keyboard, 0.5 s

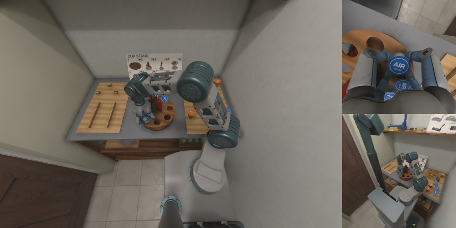R -164 627 378, 0 100 0, -91 0 41, 48, tips 0 -33 157, 33 0 157, 0 34 157, -33 0 157. Base. Camera 727, 0 84 54, 100 0 0

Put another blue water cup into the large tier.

> r3 z9 thumb 0 -8 1 index 10 0 2 middle 0 10 2 ring -10 0 2
